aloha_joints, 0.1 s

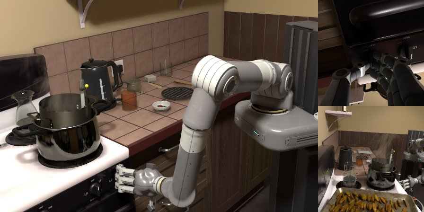R joints -35 69 -15 113 -115 79 85, 591 -94 848, 52 -84 -16, 84 47 27, 6, tips 0 -15 175, 30 14 177, 0 14 177, -30 8 176. Torso joints 784. Base. Camera 776 1063 1575, -26 -89 -37, -96 29 -5
[-0.610, 1.199, -0.264, 1.972, -2.009, 1.378, 1.483, 0.04, 0.000, -0.015, 0.175, 0.030, 0.014, 0.177, 0.000, 0.014, 0.177, -0.030, 0.008, 0.176, 0.784, 0.000, 0.000, 0.000]

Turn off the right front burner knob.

[-0.613, 1.190, -0.268, 1.956, -1.963, 1.351, 1.309, 0.00, 0.000, -0.006, 0.171, 0.030, 0.009, 0.175, 0.000, 0.008, 0.175, -0.030, 0.009, 0.176, 0.783, 0.000, 0.000, 0.000]
